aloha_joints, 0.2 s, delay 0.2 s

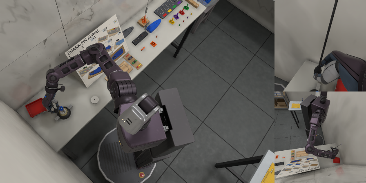R joints 16 67 -33 95 108 -51 -22, 411 -260 181, -26 42 -87, 86 51 -1, 8, tips 13 25 104, 13 54 105, 5 38 52, -9 36 47, -18 35 43. Torso joints 808. Base. Camera 206 175 1389, -20 -34 -92, -96 25 12
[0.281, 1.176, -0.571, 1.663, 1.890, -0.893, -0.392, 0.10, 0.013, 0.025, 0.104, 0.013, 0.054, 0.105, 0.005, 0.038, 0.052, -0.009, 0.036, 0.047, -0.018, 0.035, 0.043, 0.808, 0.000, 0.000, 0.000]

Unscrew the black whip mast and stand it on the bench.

[0.312, 1.037, -0.722, 1.812, 1.286, -0.620, 0.340, 0.00, 0.014, 0.038, 0.100, 0.015, 0.042, 0.101, 0.005, 0.038, 0.053, -0.009, 0.035, 0.047, -0.018, 0.035, 0.043, 0.808, 0.000, 0.000, 0.000]
